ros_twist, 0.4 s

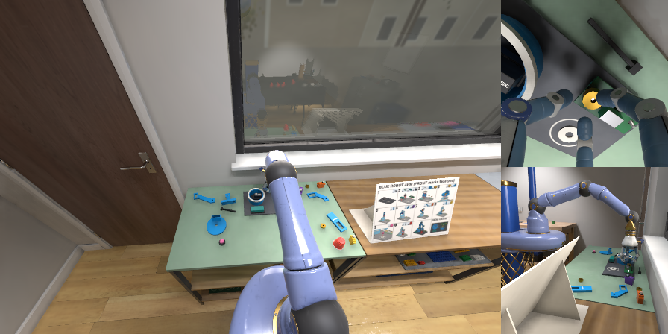R 664 -39 858, 2 -7 -100, 16 -98 7, 31, tips 0 -23 147, 20 12 146, -20 12 146. Base. Camera 24 145 1623, 75 -6 -66, -8 -100 0

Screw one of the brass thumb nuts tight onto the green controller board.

twist: {linear: {x: 0.004, y: -0.003, z: -0.001}, angular: {x: -0.12, y: 0.17, z: 2.06}}
gripper: {position: 0.031}
thumb: {thumb_x: 0.000, thumb_y: 0.000, thumb_z: 0.000}
index: {index_x: 0.000, index_y: 0.000, index_z: 0.000}
middle: {middle_x: 0.000, middle_y: 0.000, middle_z: 0.000}
cmd_vel: {linear: {x: 0.000, y: 0.000}, angular: {z: 0.000}}
